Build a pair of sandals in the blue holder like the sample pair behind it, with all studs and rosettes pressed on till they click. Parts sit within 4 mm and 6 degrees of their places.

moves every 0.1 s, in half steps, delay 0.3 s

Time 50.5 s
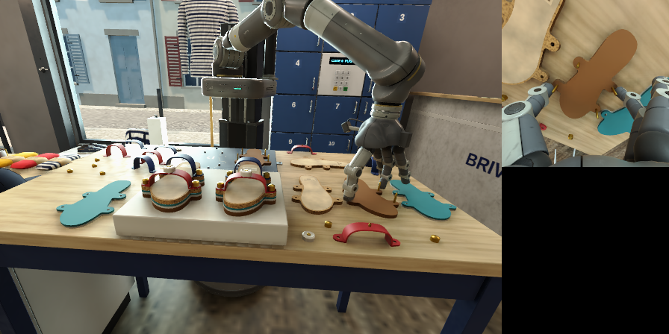C521 R576562382500600500586500551113t500429676i530616665m500566679r470616664e521450452

R498482502t500503500i500497501m500496500r500498501
R492466505t500503500m500496500
R483454509t500503500m500495500
R465450517
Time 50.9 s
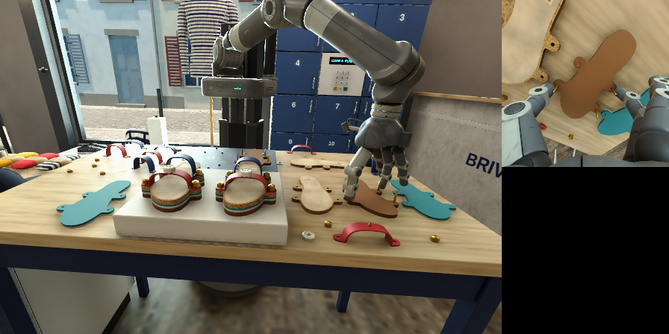C521 R576562382500600500586500551110t500431676i530613666m500565678r470612667e521449453

R448456528
R429464540t500504500m500495500
R415470547
R410478549
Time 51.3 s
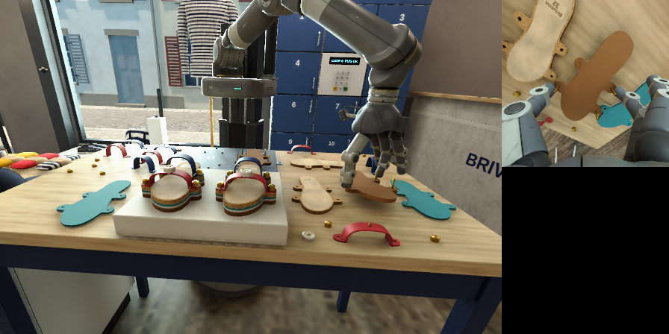C521 R570552385500600500586500551108t500432676i530610667m500564678r470610668e515435455

R408484551
R408486551
R408486549
R408488549e456450532
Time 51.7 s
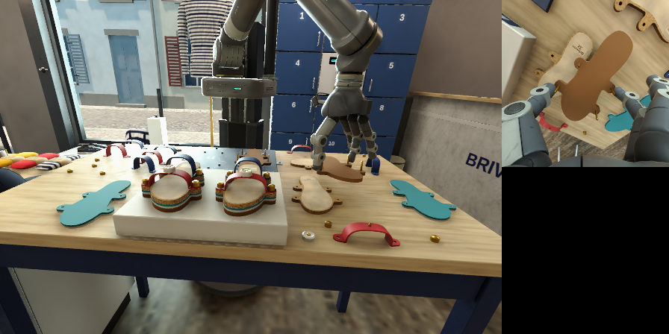C521 R551547395500600499586500551106t500434676i530610667m500563678r470610668e503417461

R408490551t500504500m500495500e459452533
R408490551e455456534
R408488549e455460536
R410488549
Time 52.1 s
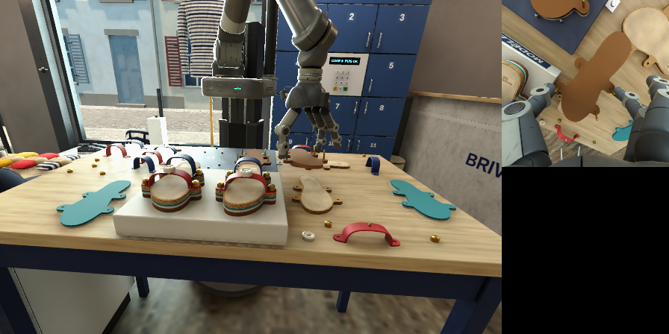C521 R531544407500600499586500551105t500434676i530610667m500562678r470610668e492404468

R410488551
R410490551
R408490549
R408490549i500501500r500501500
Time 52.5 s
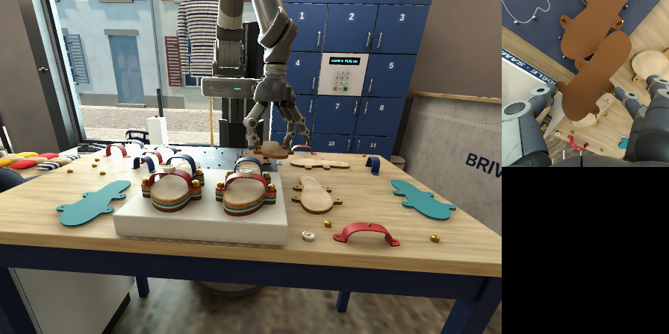C521 R510542418500600499586500551103t500435676i530610667m500561678r470610668e481396477

R410490551i500503499r500502499
R410496551i500504498m500498500r500503498
R412502549t500502500i500504497r500504497
R419512543i500504497r500505497
